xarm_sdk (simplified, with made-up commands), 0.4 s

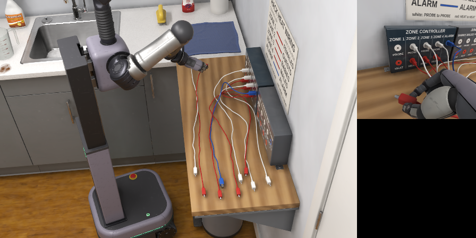R 483 13 88, 63 34 -70, 47 -88 0, 3, tips 13 28 104, 13 50 105, 6 37 54, -8 35 48. Base. Camera -174 -1566 1328, 23 70 -68, 93 -35 -5
arm.set_servo_cartesian([483.5, 13.2, 88.4, -179.8, -45.3, 27.8])
arm.set_gripper_position(30)
arm.move_thumb(12.6, 28.3, 104.5)
arm.move_index(13.0, 50.5, 105.4)
arm.move_middle(5.5, 37.1, 54.2)
arm.move_ring(-8.3, 34.9, 48.4)
base.move(0.0, 0.0, 0.0)

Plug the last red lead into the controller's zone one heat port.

arm.set_servo_cartesian([551.5, -16.0, 96.0, -179.8, -45.0, 0.7])
arm.set_gripper_position(0)
arm.move_thumb(13.7, 36.2, 102.4)
arm.move_index(14.6, 43.3, 103.0)
arm.move_middle(5.5, 37.0, 54.0)
arm.move_ring(-8.2, 35.8, 47.5)
